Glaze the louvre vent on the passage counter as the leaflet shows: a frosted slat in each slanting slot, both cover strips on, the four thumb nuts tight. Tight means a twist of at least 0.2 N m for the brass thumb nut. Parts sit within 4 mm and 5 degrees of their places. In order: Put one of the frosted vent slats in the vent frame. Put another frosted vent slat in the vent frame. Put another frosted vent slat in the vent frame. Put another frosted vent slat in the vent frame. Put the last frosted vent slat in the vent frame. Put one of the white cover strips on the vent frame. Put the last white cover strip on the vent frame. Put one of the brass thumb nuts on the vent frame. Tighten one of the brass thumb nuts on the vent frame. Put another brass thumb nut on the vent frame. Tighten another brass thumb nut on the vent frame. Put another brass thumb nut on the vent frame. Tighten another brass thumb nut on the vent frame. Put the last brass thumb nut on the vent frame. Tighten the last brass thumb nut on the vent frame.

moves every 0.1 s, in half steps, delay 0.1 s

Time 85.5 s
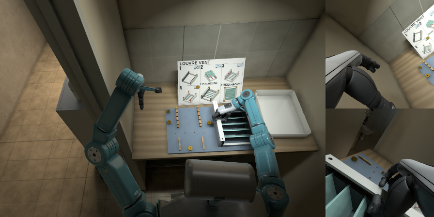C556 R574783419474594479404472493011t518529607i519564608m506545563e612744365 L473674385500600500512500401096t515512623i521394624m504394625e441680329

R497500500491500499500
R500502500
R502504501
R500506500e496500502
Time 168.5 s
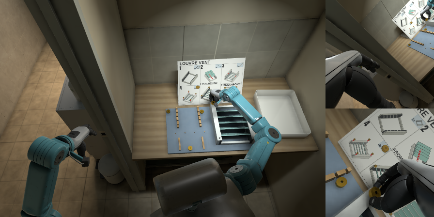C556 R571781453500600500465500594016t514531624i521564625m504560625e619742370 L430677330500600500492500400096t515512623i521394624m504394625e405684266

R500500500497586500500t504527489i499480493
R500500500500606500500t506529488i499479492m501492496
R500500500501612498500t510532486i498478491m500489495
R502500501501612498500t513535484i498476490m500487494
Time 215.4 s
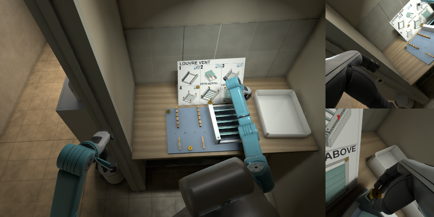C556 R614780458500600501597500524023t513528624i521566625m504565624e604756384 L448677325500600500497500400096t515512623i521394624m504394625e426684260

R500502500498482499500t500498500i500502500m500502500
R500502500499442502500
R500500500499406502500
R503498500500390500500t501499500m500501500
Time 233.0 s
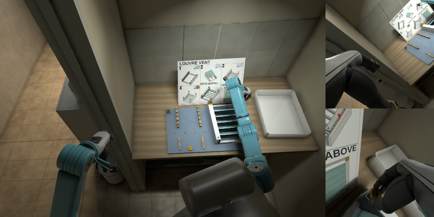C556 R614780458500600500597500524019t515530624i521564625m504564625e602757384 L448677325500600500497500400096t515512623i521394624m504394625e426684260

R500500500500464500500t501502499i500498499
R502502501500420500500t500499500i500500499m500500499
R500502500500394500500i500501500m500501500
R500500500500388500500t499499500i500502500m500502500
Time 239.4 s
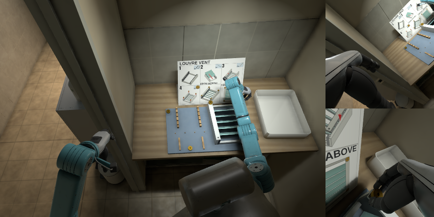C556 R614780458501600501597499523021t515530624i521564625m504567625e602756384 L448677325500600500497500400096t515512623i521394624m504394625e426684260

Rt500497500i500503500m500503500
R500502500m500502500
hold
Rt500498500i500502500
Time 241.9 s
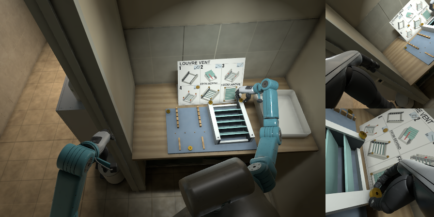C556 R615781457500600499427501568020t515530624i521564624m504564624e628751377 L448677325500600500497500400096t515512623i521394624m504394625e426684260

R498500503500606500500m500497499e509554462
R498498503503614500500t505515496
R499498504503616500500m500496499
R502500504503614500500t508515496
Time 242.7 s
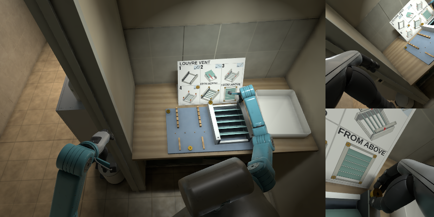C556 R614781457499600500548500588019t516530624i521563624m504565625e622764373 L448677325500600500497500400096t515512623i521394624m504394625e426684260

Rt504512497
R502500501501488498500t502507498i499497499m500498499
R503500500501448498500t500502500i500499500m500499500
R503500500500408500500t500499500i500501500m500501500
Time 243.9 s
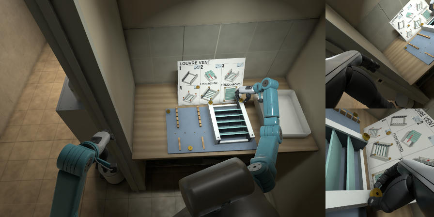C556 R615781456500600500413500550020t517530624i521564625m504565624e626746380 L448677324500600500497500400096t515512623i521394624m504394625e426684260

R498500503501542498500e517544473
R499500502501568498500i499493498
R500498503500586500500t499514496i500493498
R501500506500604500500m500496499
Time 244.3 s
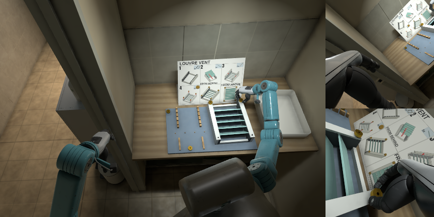C556 R614781456500600499434501575018t516531624i521563624m504565625e629753375 L448677324500600500497500400096t515512623i521394624m504394625e426684260

R502500504503612500500t502513496e498548472
R500500503503614500500t504514496
R502500504503616500500
R502498504503610500500t509513497i498494499
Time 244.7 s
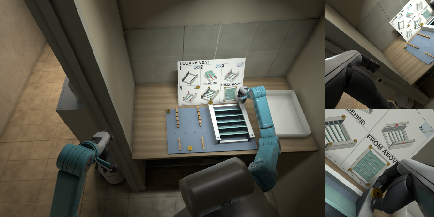C556 R614781457500600499518501598018t512531624i522564624m504564625e627763370 L448677325500600500497500400096t515512623i521394624m504394625e426684260

R502498501503574500500m500498499
R502498501501530498500t508513497i498494499
Rt509511497i499494498
Rt509510498i499495499m501500500
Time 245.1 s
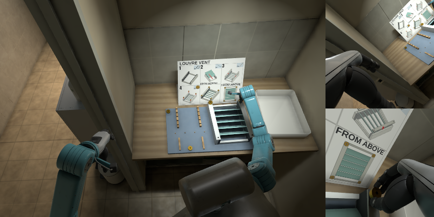C556 R615780457500600500549500587019t513531624i521565625m504563624e622764372 L448677325500600500497500400096t515512623i521394624m504394625e426684260

Rt506507498i500497499
R502500501t499503499i500499500m500499500
Rt495500500i500501500m499500500
Rt496499500m499501500
Rt497498500i500502500m500502500
Ri500503500m500503500
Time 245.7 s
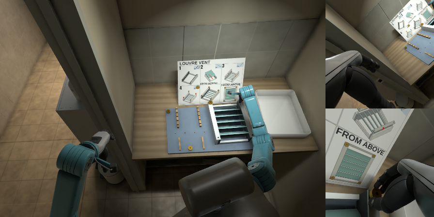C556 R615780457500600500549500587022t514528625i521566625m503565624e622764372 L448677325500600500497500400096t515512623i521394624m504394625e426684260

Rt499494499i500506500m500505500
Rt500494499i500504500
Rt501495500m500504501
Rm501502501
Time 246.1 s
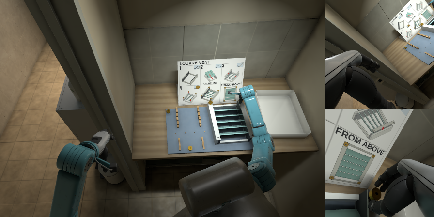C556 R615780457500600500549500587033t513522624i521571625m503570625e622764372 L448677325500600500497500400096t515512623i521394624m504394625e426684260

R500500500500496500500t502500501
R500500500500460500500
R500500500500416500500
R501500498500394500500
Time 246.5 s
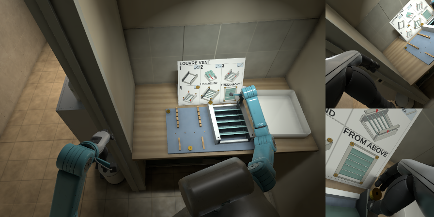C556 R615781457500600500521500598034t515522625i521571625m504571625e627763370 L448677325500600500497500400096t515512623i521394624m504394625e426684260

R500500500500388500500
R500498500502388501500
R500498500500390503500t500501500i500499500m500499500e495454531
R500498500500402503500
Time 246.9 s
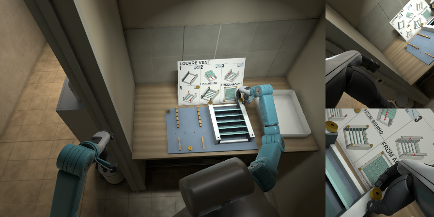C556 R615781457501600500444501583034t515522625i521571625m504571625e631756372 L448677325500600500497500400096t515512623i521394624m504394625e426684260

R499498502502418501500
R502498501501430498500
R502498501500452500500
R500500500500478500500
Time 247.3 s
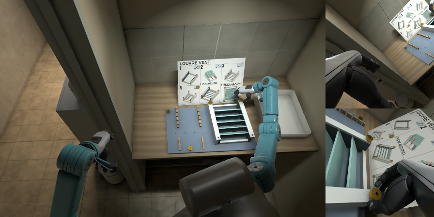C556 R615780457500600500412500547032t515523625i521570625m504570625e626746380 L448677325500600500497500400096t515512623i521394624m504394625e426684260

hold
hold
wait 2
Rt500504500i500497500m500497500
Rt500506500i500495500m500495500
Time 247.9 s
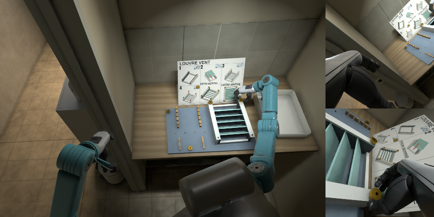C556 R615781457500600500410500543032t515523625i521570625m504570625e623742382 L448677325500600500497500400096t515512623i521394624m504394625e426684260

Rm500495500
Rt500505500i500495500m500495500
Rt500500499i500495500m500495500
R500500500i500497500m500495500
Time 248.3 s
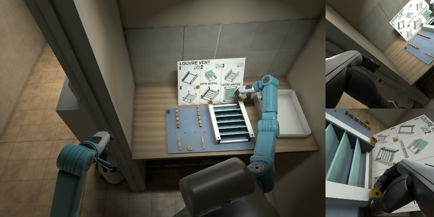C556 R615781457500600500410500543022t515527625i521564626m504563626e624742382 L448677325500600500497500400096t515512623i521394624m504394625e426684260

Rt500503500i500499500m500500499
Rt501517496i500491497m500497498
R503500500t503530490i499483494m500493497
Rm500492497
R500500500500504500500i499482493m500491497
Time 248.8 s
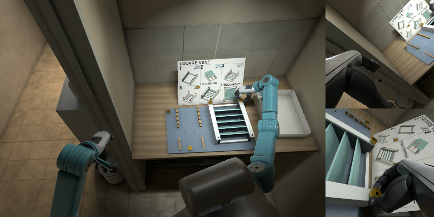C556 R615781457500600500410500543017t516531624i521563626m504562625e624742382 L448677325500600500497500400096t515512623i521394624m504394625e426684260

R499500502500528500500
R499500502500554500500t502527490i499481493e525566461
R500498500500568500500t503531487i498480492m501491496
R502500501500584500500t506535485i498478491m501489495
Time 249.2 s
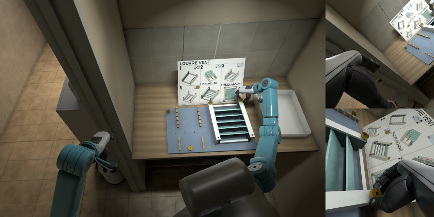C556 R615781457501600500428501569017t511531624i522562625m504562625e628753375 L448677324500600500497500400096t515512623i521394624m504394625e426684260

R502500501500600500500t509536483i498478490m501487494e511558459
R503500502502610501500t513536484
R500498503502610501500t514530488i496483493m500488495
R502496504503576500500t508512497i497493497m500495498
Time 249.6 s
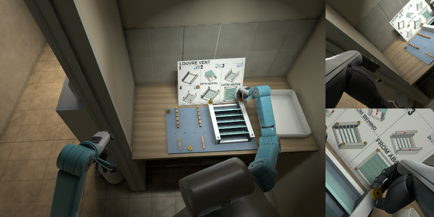C556 R614781457500600500494500600012t503534622i526558624m504564626e628763369 L448677325500600500497500400096t515512623i521394624m504394625e426684260

R503496502503534500500t503498501i498502501m500499500
Rt505497501i500503501m500501500
R498498499t504497501i499503500m500503500
Rt503497501i499502500m500503500
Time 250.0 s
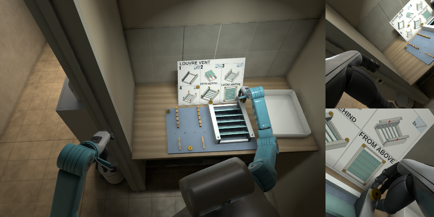C556 R615780457500600501509499600018t504530623i525561625m504564626e627764369 L448677325500600500497500400096t515512623i521394624m504394625e426684260

Rt503495500i499504500m500505500
Rt506491500i499509500m500507500
Rt507493500i498509500m500505500
Rt506496501i497506500
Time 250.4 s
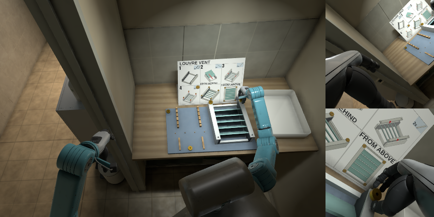C556 R615780457500600501509499600033t511522624i524570625m504571626e627764369 L448677325500600500497500400096t515512623i521394624m504394625e426684260

Rt504500501
hold
hold
R502500501497454500500
R503500500498410499500
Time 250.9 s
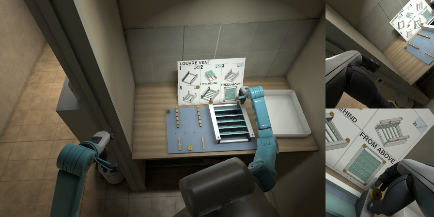C556 R614780457500600500505500600035t514522625i521572625m504571626e628763369 L448677325500600500497500400096t515512623i521394624m504394625e426684260

R504498501500392500500
R502498501502392501500t501501500i500498501m500499500e496450534
R500498500502404501500
R500500500502420501500i500498500
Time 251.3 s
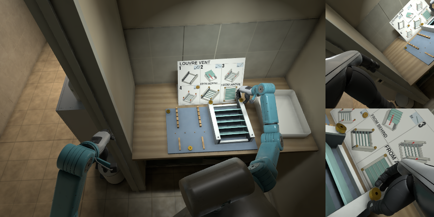C556 R615780457500600500435500576034t515523625i521571626m504571626e628753375 L448677325500600500497500400096t515512623i521394624m504394625e426684260

R503500500500432500500
R502500501500454500500
R500500500
hold
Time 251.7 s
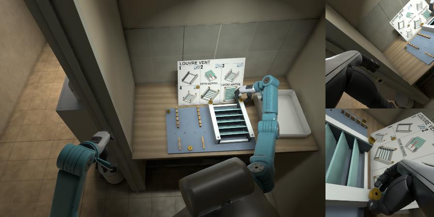C556 R615780457499600500410499543032t515523625i521569625m504570626e623742382 L448677325500600500497500400096t515512623i521394624m504394625e426684260

hold
hold
hold
Rt500506500i500495500m500494500
hold
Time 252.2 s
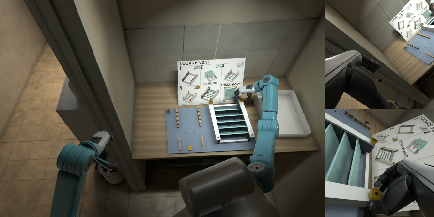C556 R615780457500600500410500543030t515524625i521569625m504569626e623742382 L448677325500600500497500400096t515512623i521394624m504394625e426684260

Ri500495500m500494500
Rt500505500i500495500m500494500
Rt500500499i500499500m500494500
Rm500494500
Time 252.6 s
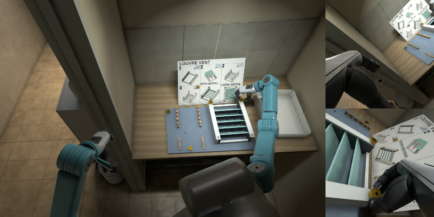C556 R615780457500600500410500543021t515527625i521565626m504562626e623742382 L448677325500600500497500400096t515512623i521394624m504394625e426684260

Rt500509497i499494498m500497498
Rt502523493i499485495m501494496
Rt502525492i499484495m501494496
Rt503526491i499484494m501492496
R500500500500514500500t503527490i499482493m500491496
R500500500500540500500
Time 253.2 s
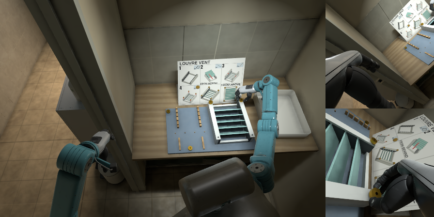C556 R615781457500600500411500546018t514530624i521563625m504561625e624744381 L448677325500600500497500400096t515512623i521394624m504394625e426684260

R500498500500560500500t504528489e530566457
R500498500500572500500t506529489i499481493
R500500500500588500500t508526491i498483494
R500500500500604500500t511528489i498482493m501491496e506556463
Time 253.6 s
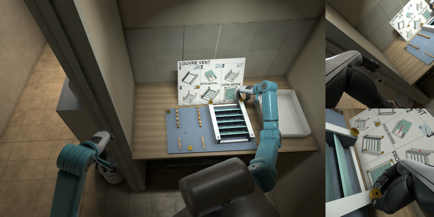C556 R615781457501600500446501584016t509531623i523562625m504562625e630757372 L448677325500600500497500400096t515512623i521394624m504394625e426684260

R502500501502610501500t512532487i497480492m501489495
R503498502502598501500t509522493i498487496m501491497
R499498502502558501500t503505499i499497499m500499500
R497498500500522500500t503498501i500501500m499502501
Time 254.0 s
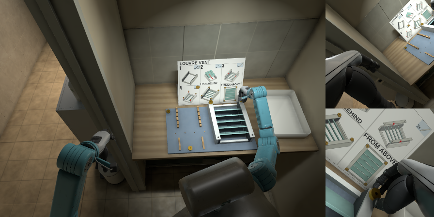C556 R616780457500600501508499600014t507532623i523563625m504559624e627764369 L448677325500600500497500400096t515512623i521394624m504394625e426684260

Rt503497501m499505501
R496500499t503497500i500501499m500505500
Rt502497500i500502500m500504500
Rt503493500i500507500m500507500
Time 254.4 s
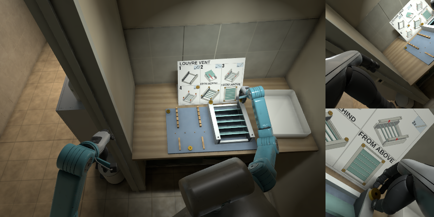C556 R615780457500600501510499600021t508528624i523564625m504564625e627764369 L448677325500600500497500400096t515512623i521394624m504394625e426684260

Rt505493500i499508500m500506500
Rt505495501i499505500
Rt504499500i499502500
Ri499500500
